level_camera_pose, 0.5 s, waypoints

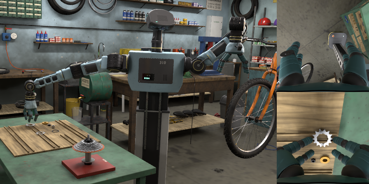R -643 553 1942, 1 100 0, -57 1 82, 44, tips 19 -30 114, 19 30 114, -19 30 114, -19 -30 114. L 469 150 1582, 0 100 0, -100 0 3, 112, tips 19 66 131, 19 -66 131, -19 -66 131, -19 66 131. Base. Camera 595, 1 17 98, 100 -4 0
R339638736501600500443501582044t500500500i500500500m500500500r500500500 L617538645500600500400500503112t500500500i500500500m500500500r500500500 B500500500

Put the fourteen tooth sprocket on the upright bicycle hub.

R339645734500600500442500582044
